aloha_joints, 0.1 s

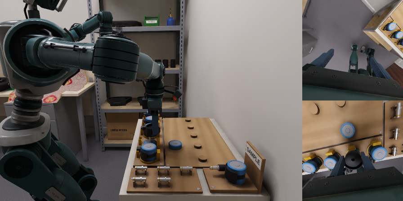R joints 87 64 -101 118 -98 78 -100, 388 -270 80, 0 0 -100, -42 -91 0, 48. L joints 116 59 -89 125 115 -101 69, 330 217 301, 0 0 -100, 0 -100 0, 110. Torso joints 397. Base. Camera 104 -907 387, 37 89 -28, 92 -39 -2
[2.031, 1.028, -1.553, 2.186, 2.009, -1.763, 1.204, 1.00, 1.510, 1.118, -1.760, 2.062, -1.714, 1.366, -1.748, 0.43, 0.397, 0.000, 0.000, 0.000]

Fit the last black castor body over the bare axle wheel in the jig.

[2.031, 1.027, -1.553, 2.186, 2.009, -1.763, 1.204, 1.00, 1.502, 1.127, -1.761, 2.108, -1.725, 1.369, -1.710, 0.34, 0.397, 0.000, 0.000, 0.000]
